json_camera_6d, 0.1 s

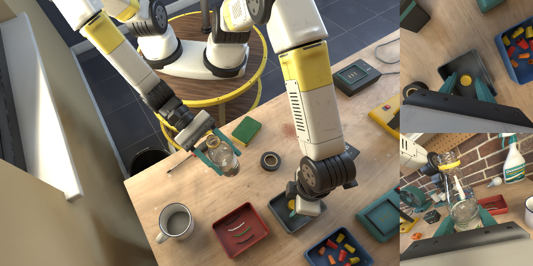R 74 76 650, 73 68 -9, -69 72 -11, 59. L 270 204 697, 10 51 85, -19 85 -49, 50. Camera 745, -11 -51 -85
{"right": {"position": [0.074, 0.076, 0.650], "rotation": [0.008, -0.146, -0.989, -0.688, 0.717, -0.111], "gripper": 0.059}, "left": {"position": [0.270, 0.204, 0.697], "rotation": [0.976, 0.118, -0.185, -0.195, 0.851, -0.487], "gripper": 0.050}}

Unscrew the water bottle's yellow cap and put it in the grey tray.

{"right": {"position": [0.073, 0.087, 0.643], "rotation": [-0.131, -0.065, -0.989, -0.692, 0.721, 0.044], "gripper": 0.049}, "left": {"position": [0.269, 0.198, 0.688], "rotation": [0.976, 0.117, -0.186, -0.195, 0.851, -0.488], "gripper": 0.050}}
